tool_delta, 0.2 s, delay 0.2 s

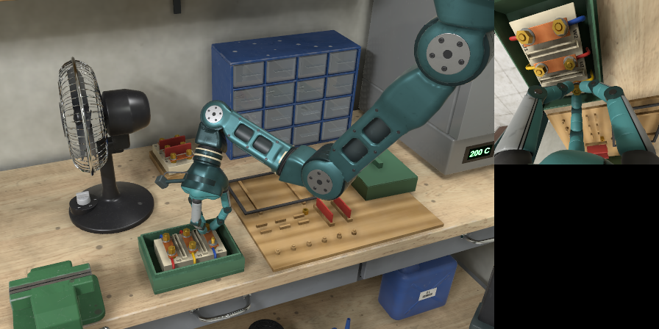R -78 758 964, -1 100 0, 37 1 93, 13, tips 0 -14 152, 12 7 153, -14 8 153. Base. Camera 833, 1 53 85, 100 -2 0

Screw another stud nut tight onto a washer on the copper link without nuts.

R500500500499499586487t500507498i491495496m509494495 B500500500
